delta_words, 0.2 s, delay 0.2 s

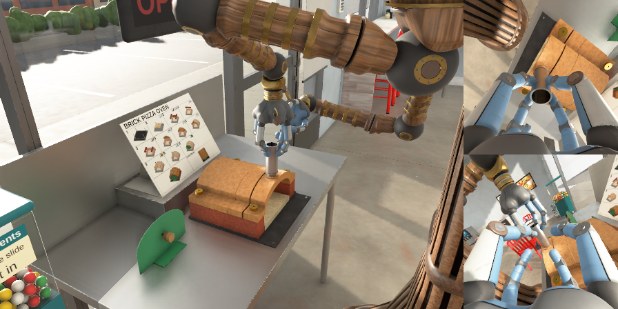R 170 499 1287, -51 0 -86, -22 97 13, 62, tips 0 -40 179, 41 0 179, 0 41 179, -40 0 179. L 118 524 1119, -1 100 0, -70 -1 -72, 34, tips 0 26 178, 26 -1 178, 0 -28 178, -28 0 178. Base. Camera 787, -2 43 90, 100 4 0

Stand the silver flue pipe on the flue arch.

R tipaway 0 open 1t500501500i499500500m500500500r499500500 L down 4 tipaway 0 close 15t501472483i466498479m499540473r537501476 B500500500
